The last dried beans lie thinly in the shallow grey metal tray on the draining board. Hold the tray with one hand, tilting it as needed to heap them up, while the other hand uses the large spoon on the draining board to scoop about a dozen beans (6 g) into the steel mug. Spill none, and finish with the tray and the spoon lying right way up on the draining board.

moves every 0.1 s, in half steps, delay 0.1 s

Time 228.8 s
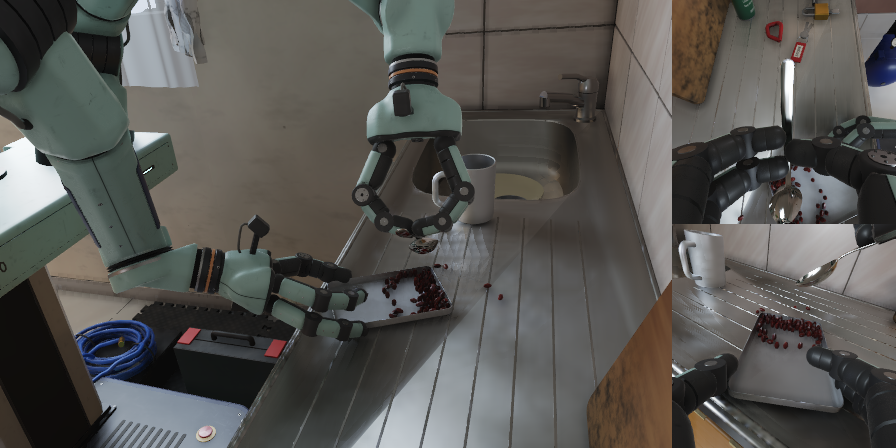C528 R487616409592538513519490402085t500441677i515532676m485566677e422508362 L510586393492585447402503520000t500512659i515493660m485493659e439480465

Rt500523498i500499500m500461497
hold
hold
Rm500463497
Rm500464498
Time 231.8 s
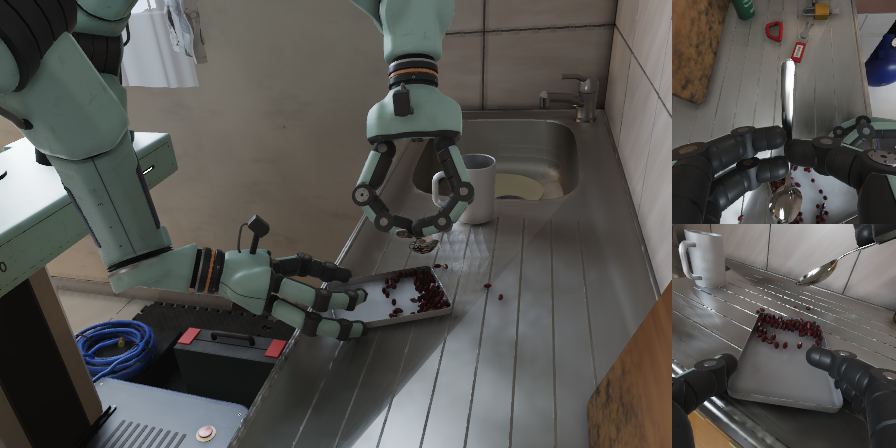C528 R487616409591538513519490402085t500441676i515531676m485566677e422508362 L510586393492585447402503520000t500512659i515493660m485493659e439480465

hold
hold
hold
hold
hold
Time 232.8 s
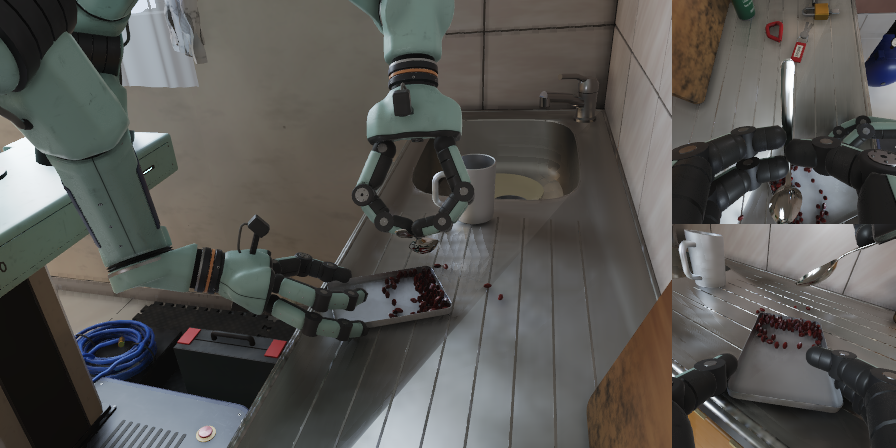C528 R487616409591538513519490402085t500441676i515531676m485566677e422508362 L510586393492585447402503520000t500512659i515493660m485493659e439480465

hold
hold
hold
R496500500500498500500
R497500499500496500500
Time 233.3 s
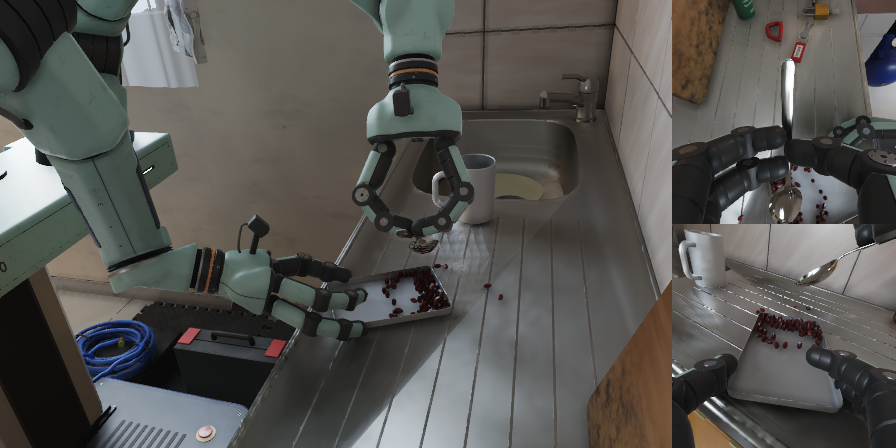C528 R487615409591538514519490402085t500441676i515531676m485566677e422508362 L510586393492585447402503520000t500512659i515493660m485493659e439480465

R500498496499494503500
R500494491500492504500
R501492488500488504500 L497500499502500499500
R502494486498486505500e476488465
R505496487497484504500 L496504493503498501500
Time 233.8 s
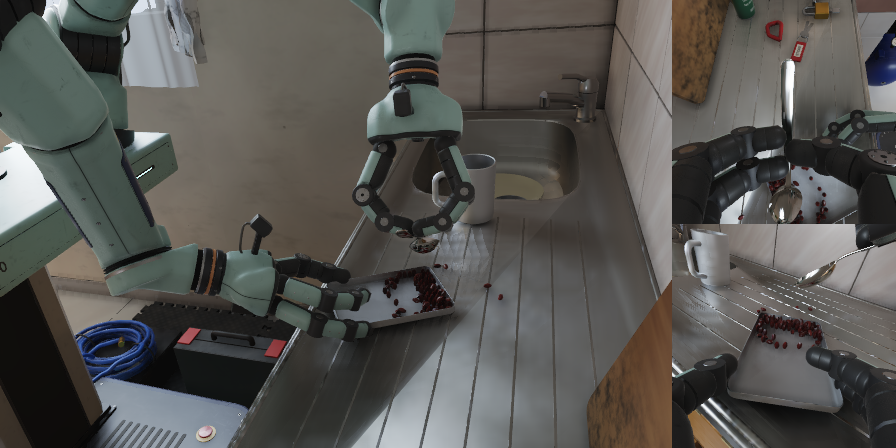C528 R488614406588542521527490404085t500441676i515531676m485566677e417503357 L510586393492585448402503520000t500512659i515493660m485493659e439481464

R505494487497484504500 L497506490504498500500
R502496486496482502500 L497508486507498501500
R502496486496482500500t500522499i500501501 L498506483507496501500
R501498488495482498500 L498510483509496500500
R502496490493484499500 L499510485509496500500
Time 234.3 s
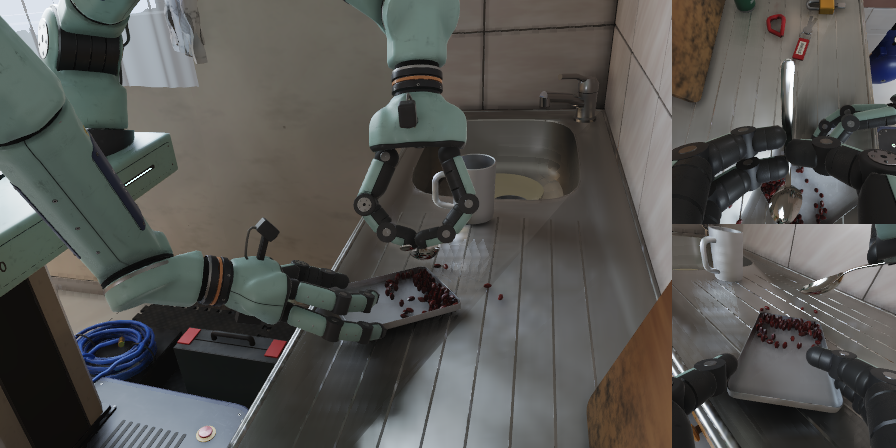C528 R489613403584544533542487410085t500441677i515532676m485566677e411499350 L511588389492588453402500518000t500512659i515493660m485493659e438485458

R501494493490488498500 L499510485507496501500
R498494496488492497500 L499510485507496501500
R496492502485494496500 L497510486507496501500
R495492504484496494500 L497508488507498501500
R496490506484498494500 L496506495504498500500
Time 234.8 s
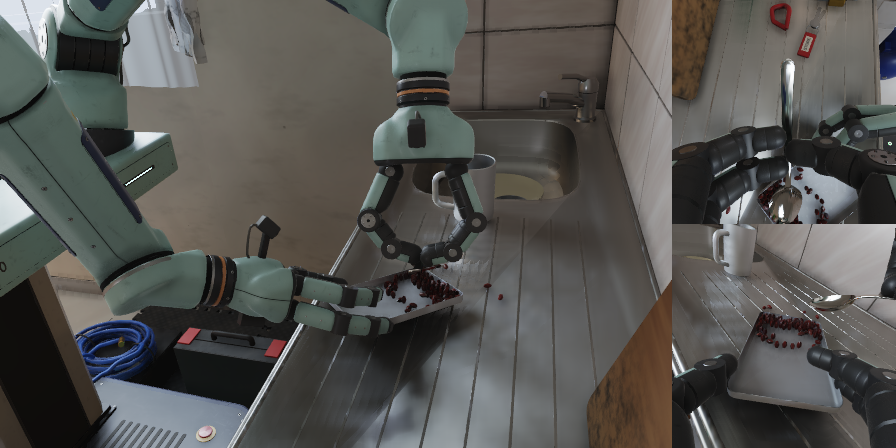C528 R490611401582545534548476416086t500441677i515532677m485566677e410495352 L511591384491591460401497515000t500512659i515493660m485493659e437491452

R496492506482498495500 L496504500503498501500
R496492506484498494500e514504520
R496494506487500495500e511506514 L494504505
R497496504491500495500
R497496504494500496500
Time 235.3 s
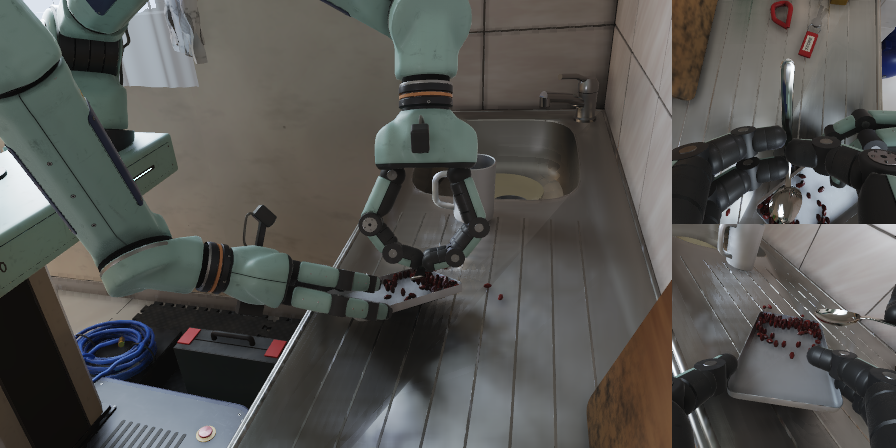C528 R490609402584546529547464420086t500440677i515532677m485566677e412492357 L511591384491592461401497514000t500512659i515493660m485493659e437492451

hold
L493506508
hold
hold
L493506508
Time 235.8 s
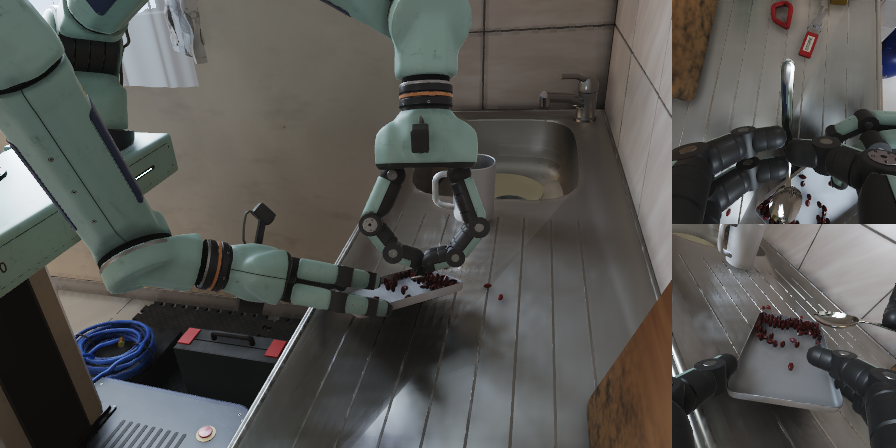C528 R490609402584546528547463420086t500440677i515532677m485566677e412492358 L512591384491591460401497514000t500512659i515493660m485493659e437492451

hold
L491508509
L492508511
hold
hold
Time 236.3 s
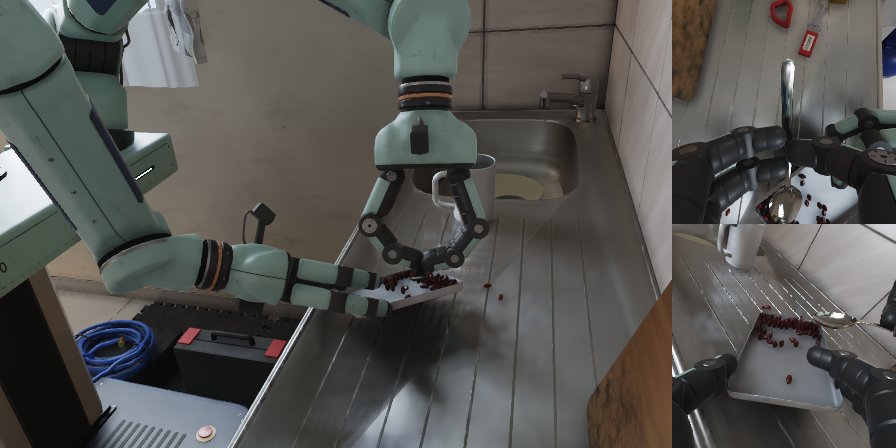C528 R490609402584546528547463420086t500440677i515532677m485566677e412492358 L511591384492591460401497514000t500512659i515493660m485493659e437492452

hold
hold
hold
hold
hold
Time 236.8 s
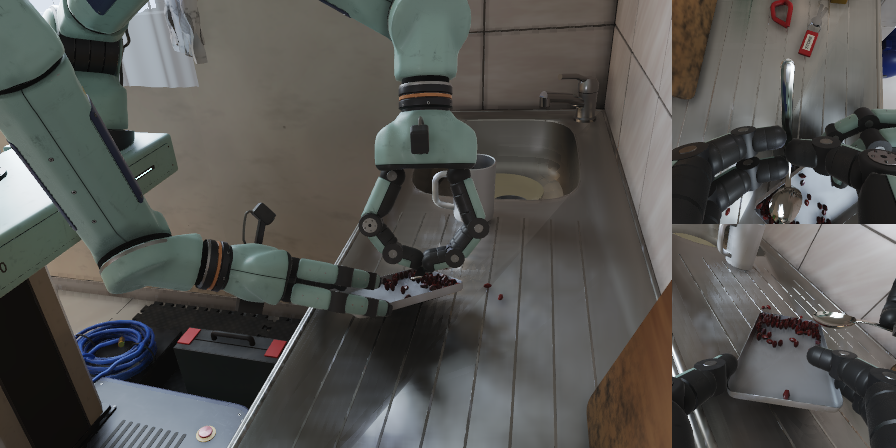C528 R490609402584546528547463420086t500440677i515532677m485566677e412492358 L511591384491591460401497514000t500512659i515493660m485493659e437492452

hold
hold
hold
hold
hold
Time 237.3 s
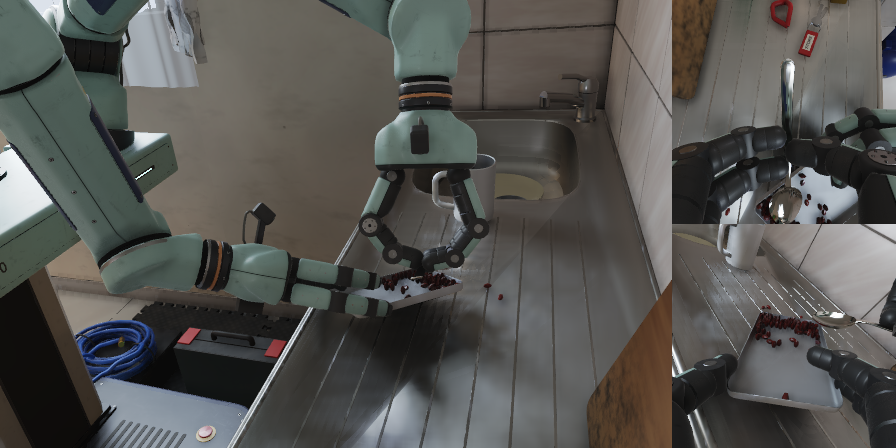C528 R490609402584546528547463420086t500441677i515532677m485566677e412492358 L511591384491591461401497514000t500512659i515493660m485493659e437492452

hold
hold
hold
hold
hold
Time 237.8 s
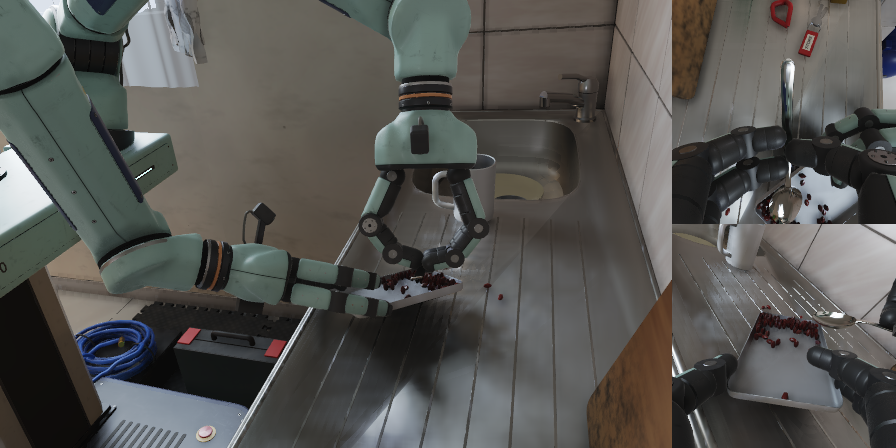C528 R490609402584546528547463420086t500440677i515532677m485566677e412492358 L511591384491591461401497514000t500512659i515493660m485493659e437492452

hold
hold
hold
hold
hold
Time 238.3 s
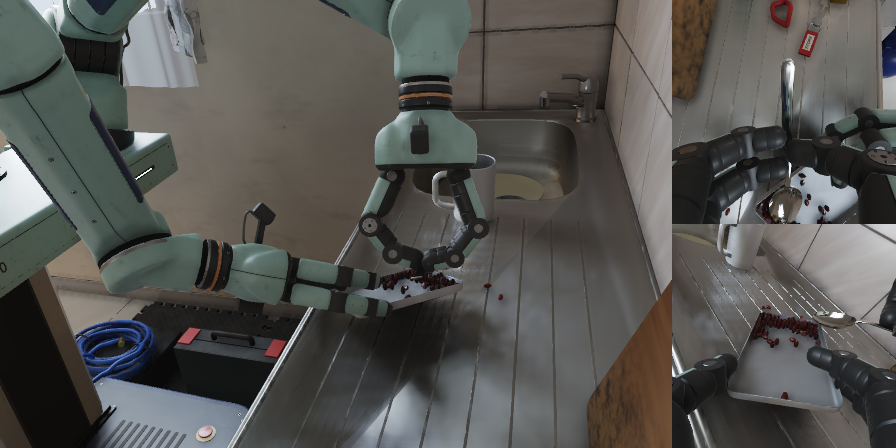C528 R490609402584546528547463420086t500440677i515532677m485566677e412492358 L511591384491591461401497514000t500512659i515493660m485493659e437492452

hold
hold
hold
hold
hold
